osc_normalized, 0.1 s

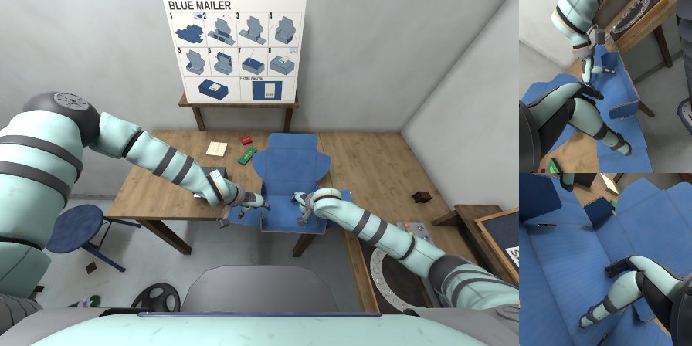R 380 -150 20, -10 -4 -99, 93 34 -11, 81, tips 13 -11 103, 18 89 104, 3 84 106. L 337 16 94, -1 0 -100, -28 96 0, 61, tips 12 11 103, 13 -89 103, 6 -37 63. Base. Head 0 52. Camera 79 0 662, 59 0 -80, 0 -100 0

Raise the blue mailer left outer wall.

[0.000, 0.000, 0.000, 0.000, 0.000, 0.000, -1.00, 0.000, 0.000, 0.000, 0.000, 0.000, 0.000, -0.003, 0.008, -0.005, -0.002, -0.001, 0.000, 0.000, 0.000, 0.000, -0.53, 0.000, 0.000, 0.000, 0.000, 0.000, 0.000, 0.000, 0.000, 0.000, 0.000, 0.000, 0.000, 0.000, 0.000]
